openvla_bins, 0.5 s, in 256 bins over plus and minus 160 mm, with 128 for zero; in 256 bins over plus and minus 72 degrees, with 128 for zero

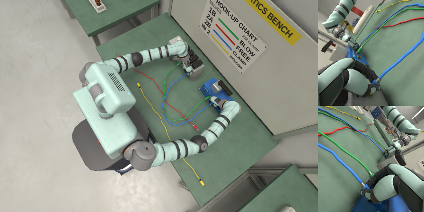R 344 -17 1203, 2 21 98, -61 -77 18, 8, tips 18 28 104, 16 49 106, 3 48 105. L 194 -224 1266, 9 30 95, -56 -77 30, 8, tips 15 -29 104, 21 -48 105, 9 -50 105. Base. Camera 1183, 4 -32 -95

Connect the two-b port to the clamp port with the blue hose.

121 131 127 128 128 128 0 128 128 128 128 127 127 128 128 128 123 132 127 128 128 128 0 128 128 128 128 128 128 129 127 129 129 128 128
